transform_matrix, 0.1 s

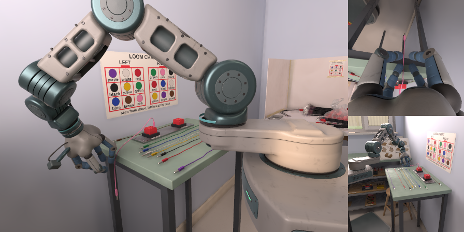R 603 -68 844, -12 -50 -86, 56 -75 36, 28, tips 0 -24 157, 23 0 157, 0 24 158, -24 0 157. Base. Camera 239 434 1120, 22 -95 -22, -98 -22 -4
matrix: 0.823 0.556 -0.120 0.603 0.434 -0.749 -0.501 -0.068 -0.368 0.360 -0.857 0.844; gripper: 0.028; thumb: 0.000 -0.024 0.157; index: 0.023 0.000 0.157; middle: 0.000 0.024 0.158; ring: -0.024 0.000 0.157
base: 0.000 0.000 0.000

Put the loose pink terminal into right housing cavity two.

matrix: 0.879 0.433 -0.200 0.605 0.293 -0.821 -0.491 -0.066 -0.377 0.373 -0.848 0.807; thumb: 0.000 -0.023 0.157; index: 0.024 0.000 0.158; middle: 0.000 0.023 0.158; ring: -0.023 0.000 0.157
